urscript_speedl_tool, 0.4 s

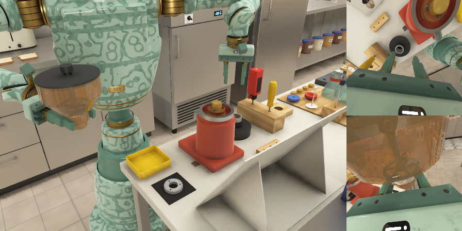R -219 294 529, 86 18 -48, -48 -1 -88, 52. L 201 356 880, 0 100 -1, -97 1 24, 46. Base. Camera 1374, -2 49 87, 100 3 0

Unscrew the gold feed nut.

speedl(in_tool([0.000, 0.000, 0.000, 0.00, 0.00, 0.00]), a=5) # right
rq_move(159) # right
speedl(in_tool([0.190, 0.058, -0.005, 0.00, 0.00, 1.66]), a=5) # left
rq_move(148) # left
set_base([0.000, 0.000, 0.000])
